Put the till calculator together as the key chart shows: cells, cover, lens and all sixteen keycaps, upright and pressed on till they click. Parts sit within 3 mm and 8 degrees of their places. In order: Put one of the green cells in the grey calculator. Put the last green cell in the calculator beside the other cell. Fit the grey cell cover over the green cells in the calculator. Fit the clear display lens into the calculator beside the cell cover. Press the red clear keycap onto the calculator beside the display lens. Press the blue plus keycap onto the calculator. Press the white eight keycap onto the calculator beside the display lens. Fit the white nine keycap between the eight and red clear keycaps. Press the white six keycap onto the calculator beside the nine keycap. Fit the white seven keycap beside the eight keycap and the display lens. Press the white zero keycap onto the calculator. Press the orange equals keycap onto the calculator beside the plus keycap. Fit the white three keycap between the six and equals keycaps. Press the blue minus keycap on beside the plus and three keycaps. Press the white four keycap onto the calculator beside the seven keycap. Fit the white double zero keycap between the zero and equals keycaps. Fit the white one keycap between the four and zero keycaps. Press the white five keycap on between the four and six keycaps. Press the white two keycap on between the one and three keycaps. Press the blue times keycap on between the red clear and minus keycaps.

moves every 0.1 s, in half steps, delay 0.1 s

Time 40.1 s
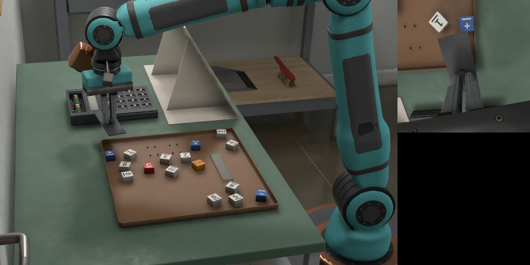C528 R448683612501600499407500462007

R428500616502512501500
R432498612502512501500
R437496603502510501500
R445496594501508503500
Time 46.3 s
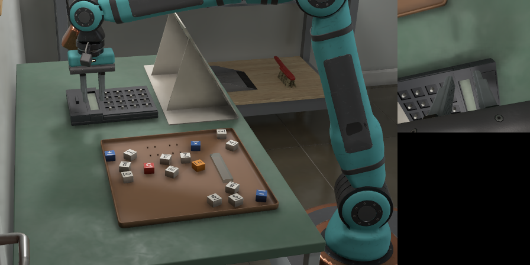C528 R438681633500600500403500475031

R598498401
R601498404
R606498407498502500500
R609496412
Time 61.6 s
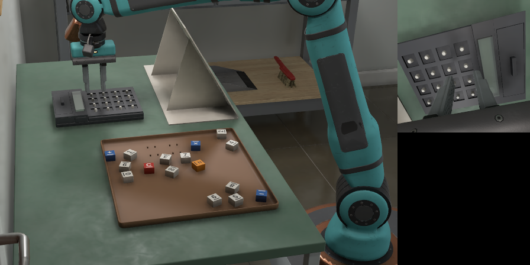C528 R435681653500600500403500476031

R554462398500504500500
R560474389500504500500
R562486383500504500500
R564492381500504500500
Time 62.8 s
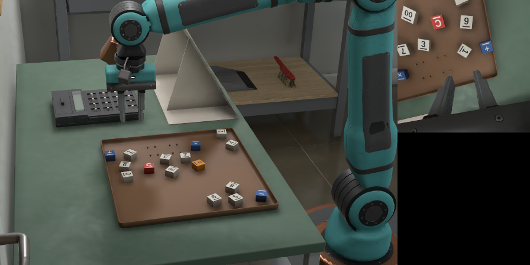C528 R467676592499600500401500484031

R548538407498504500500
R543548422
R531554444
R522558463500502498500
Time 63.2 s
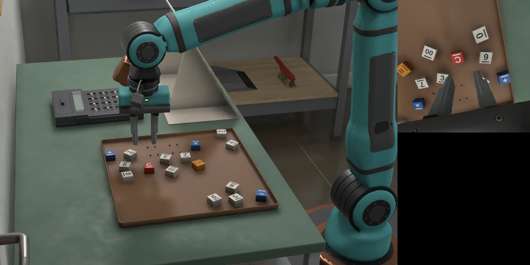C528 R473683579499600500401499485031

R511552481
R505546493
R502532498
R502522500
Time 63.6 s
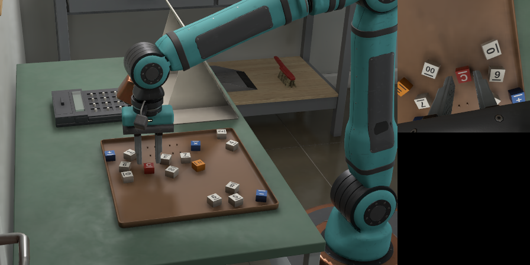C528 R475692575500600501401500486031

hold
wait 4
R502498502
hold
R501500504
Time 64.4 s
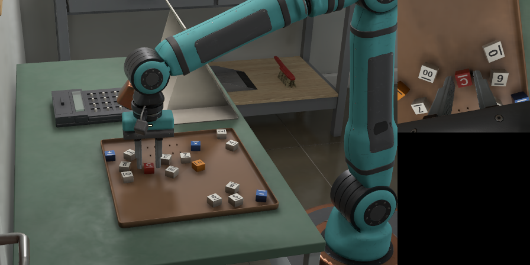C528 R475694575500600500401500486031

hold
hold
hold
R502496500500500502469
hold
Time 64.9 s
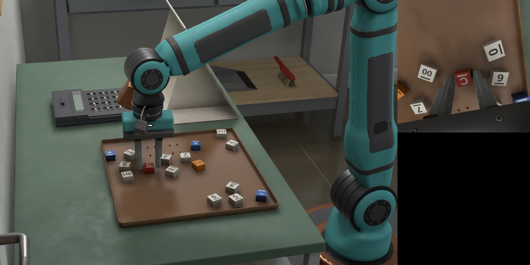C528 R475694576500600500401500486031

hold
hold
hold
R502486500
R502470502
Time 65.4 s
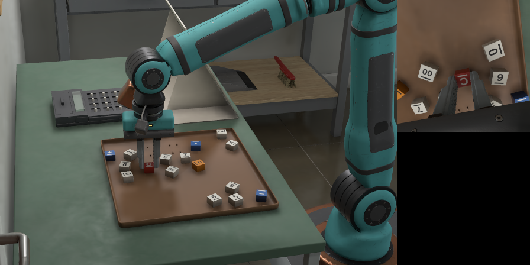C528 R475694576500600500401500486022

R496448512500496500500
R491434523500490500500
R479430545500476498500
R469436564500466500500
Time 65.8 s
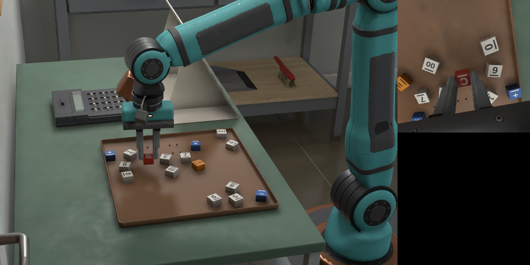C528 R475687577500600500401500484022

R462448578500458500500
R459458584500454500500
R459470587500452500500
R457478588500452500500
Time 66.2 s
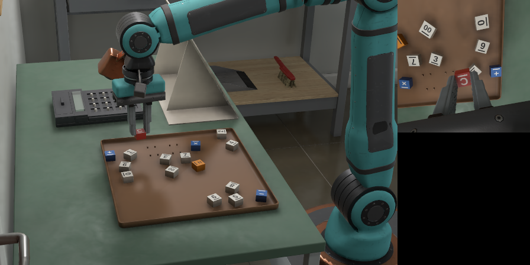C528 R468677591500600500409500459022

R458486589500452500500
R459490589502452501500
R459494591502452501500
R458496590502454501500
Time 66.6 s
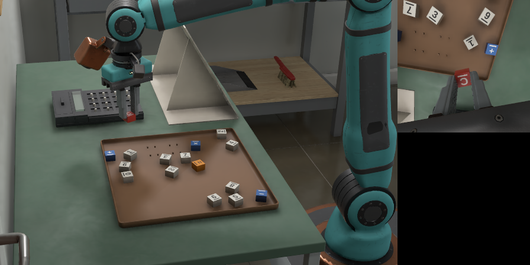C528 R461675604501600500423500437022

R457496589501454501500
R457498589501452501500
R457498591501452502500
R457498590500452500500
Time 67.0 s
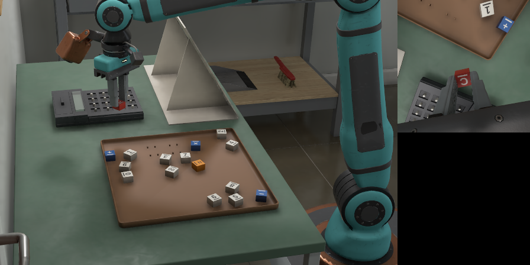C528 R453675620500600500443500418022

R458496591500454500500
R457498590500452500500
R458498588501452502500
R457498588501452502500
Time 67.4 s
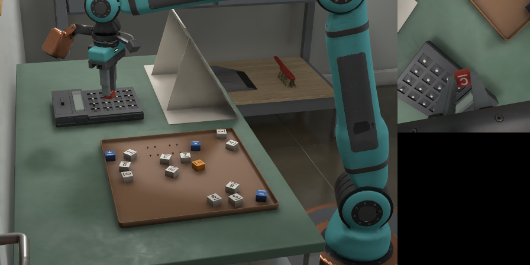C528 R445675637501600500473500404022

R458498588500454502500
R458498588500454500500
R462502584500456500500
R464504579500458500500
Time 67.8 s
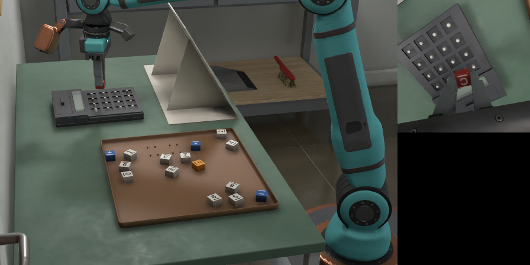C528 R437675653500600500501500400022

R467514573502464500500
R469524565502472500500
R476534549502482500500
R485538532500490500500
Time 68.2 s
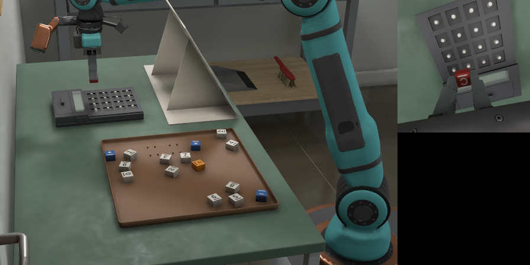C528 R431678665500600500522500402022

R494532515
R501524504
R502514500
hold
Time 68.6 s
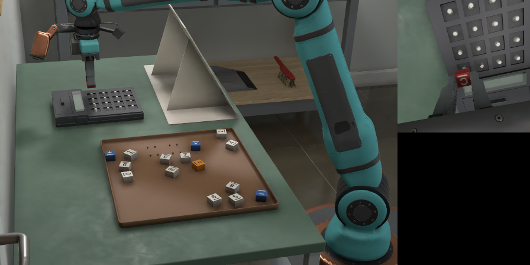C528 R429684669500600500525500403022

hold
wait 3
R503496497
hold
hold
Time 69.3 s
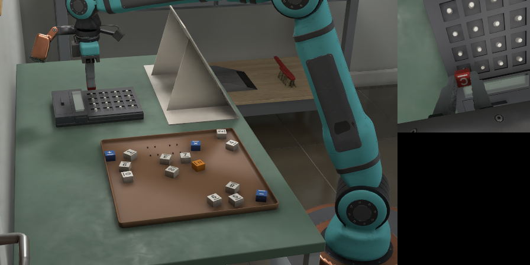C528 R429684668500600500525500403022

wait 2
R502506499
R502514499
R502520499
R502520499
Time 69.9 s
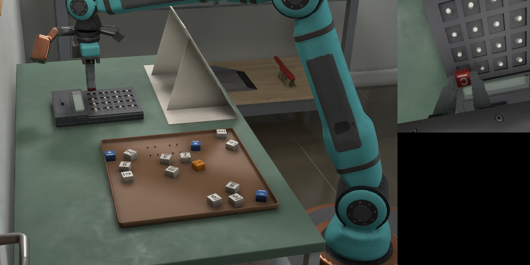C528 R429686668500600500525500403022

R502520499
R502520499
R502518499
R502516499
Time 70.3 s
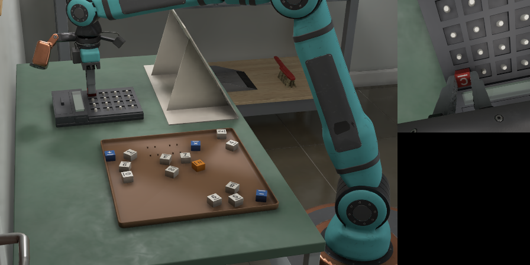C528 R429690668500600500525500403022

hold
hold
R502504499
R502494499500500500500
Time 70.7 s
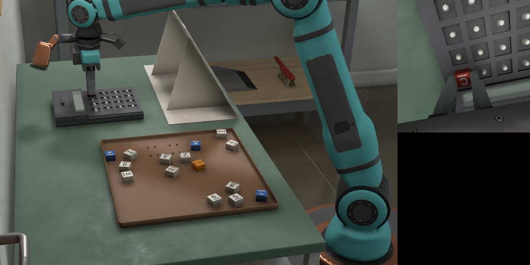C528 R429690668500600500525500403022

R502492499
hold
hold
R502492499500500500510
R502492499500500500509
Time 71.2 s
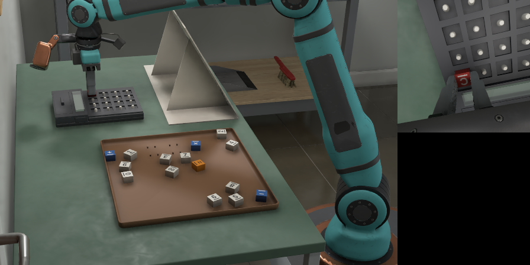C528 R429690668500600500525500403023

hold
hold
R502490499
R502478499
R504460491
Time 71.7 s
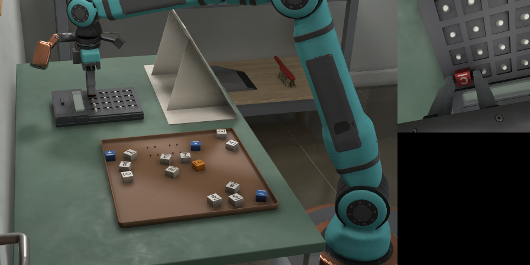C528 R429689668500600500525500403031

R508446475
R517440449
R525440420
R531450394
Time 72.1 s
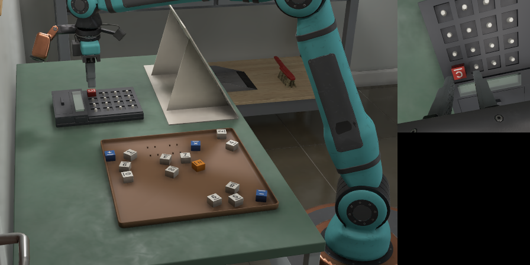C528 R430682665500600500525500403031

R535464379
R537480371
R540488368
R538494367
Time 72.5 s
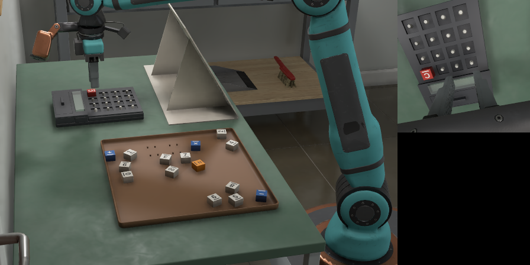C528 R436675643500600500525500403031

R538496365
R538500367
R538502365
R539510370
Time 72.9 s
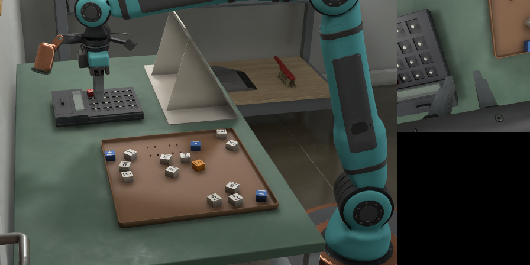C528 R442675623500600500525501403031

R536520373
R533530387
R530542400
R524550422498502500500
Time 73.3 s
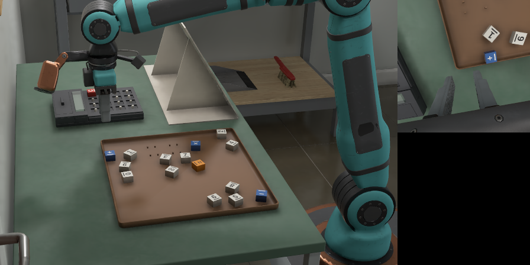C528 R448678601500600501525501403031

R519556443
R511556466
R506552485
R503542495
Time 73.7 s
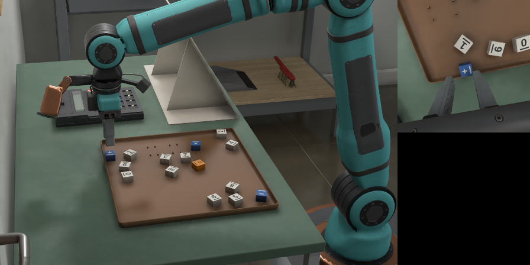C528 R451688589500600500524500403031

R502530500
R500516500
hold
R502500500
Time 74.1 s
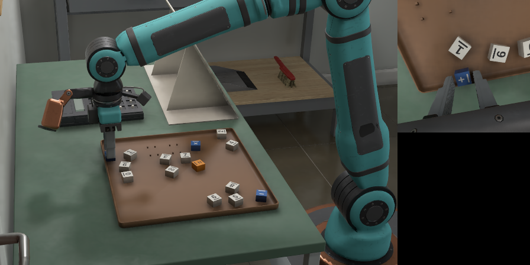C528 R451694589500600500524500403031

hold
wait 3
R501498502
hold
hold
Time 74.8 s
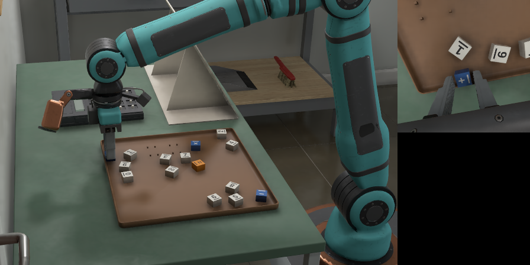C528 R451694589500600500524500403031

hold
R502498500500500500469
hold
hold
hold
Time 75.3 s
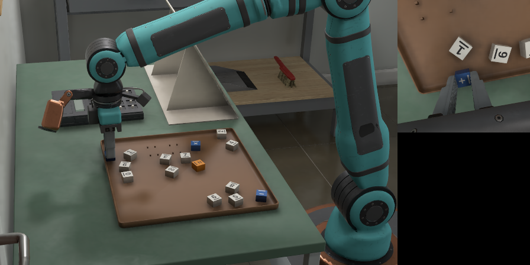C528 R451694589500600500524500403022

R502496500
R502484500
R501468502500498500500
R502448511500494500500
R502434525500488500500
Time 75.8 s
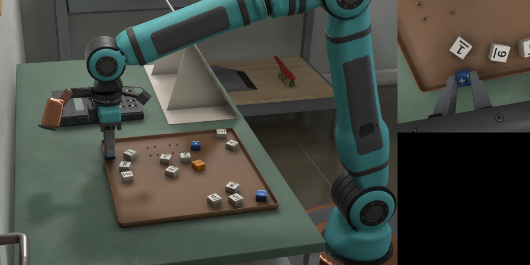C528 R451692589500600500524500403022

R503432546500476500500
R503440563500466500500
R504452575500456500500
R504460581502454501500
